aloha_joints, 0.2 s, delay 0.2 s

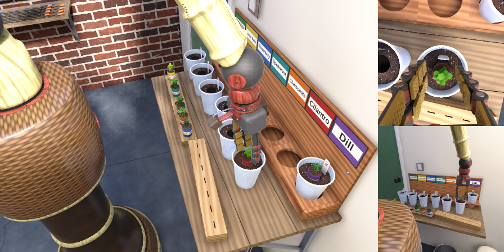R joints 41 28 38 82 15 25 -48, 520 -386 146, 17 -1 -99, -11 -99 -1, 45. Torso joints 419. Base. Camera 169 -741 722, 32 64 -70, 86 -50 -6
[0.717, 0.495, 0.655, 1.433, 0.256, 0.434, -0.832, 0.34, 0.419, 0.000, 0.000, 0.000]

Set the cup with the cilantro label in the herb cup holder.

[0.744, 0.429, 0.734, 1.437, 0.479, 0.377, -1.157, 0.74, 0.419, 0.000, 0.000, 0.000]
